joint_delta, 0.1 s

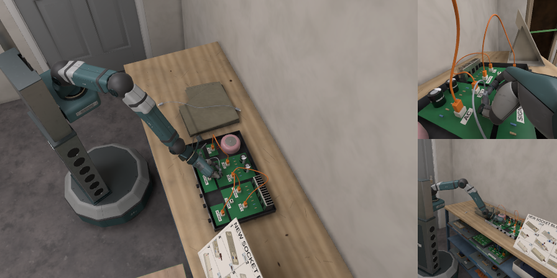R joints 71 68 78 -28 57, 344 -706 37, 66 -35 -67, -39 -92 10, 2, tips 18 34 107, 18 56 108, 6 45 62. Torso joints 649. Base. Camera -188 -1208 1410, 37 41 -83, 74 -67 0

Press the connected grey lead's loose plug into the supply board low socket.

R499503497501500498t500514492i503485490m500500500
